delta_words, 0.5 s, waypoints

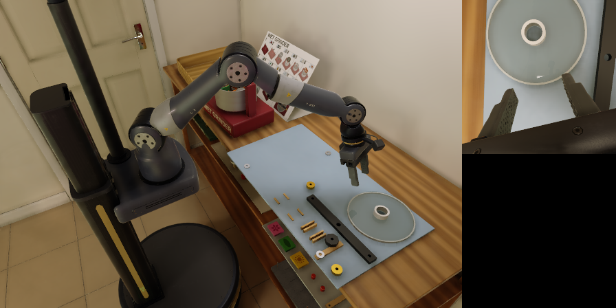R 352 714 698, 24 95 -22, -68 0 -74, 59. Base. Camera 841, -5 65 76, 100 7 0

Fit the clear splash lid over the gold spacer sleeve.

R right 65 down 40 near 69 tipnear 2 ccw 8 tipright 2 open 3 B500500500
